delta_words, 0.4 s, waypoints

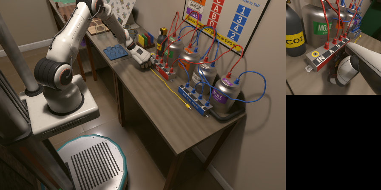R 50 866 1148, 20 94 26, 80 0 -61, 13, tips 24 42 154, 24 91 156, 9 62 105, -14 57 94, -30 56 85. Base. Camera 866, 2 72 69, 100 -2 0

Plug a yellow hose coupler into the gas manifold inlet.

R left 17 up 1 near 17 ccw 25 close 1t500500500i500500500m500500500r500500500l500500499 B500500500
